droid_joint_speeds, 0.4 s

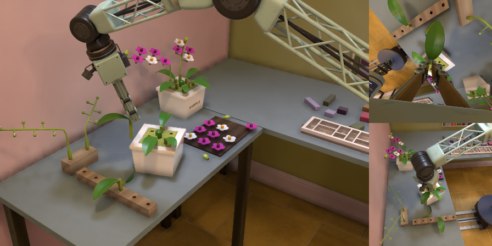R joints -13 57 55 -14 83 -39, 963 134 236, -19 -28 -94, 83 -56 0, 9. Torso joints 160. Camera 65 1077 921, 51 -71 -49, -81 -59 1

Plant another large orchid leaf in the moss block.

[0.18, 0.04, -0.11, 0.14, 0.16, 0.48, 1.00, 0.000]
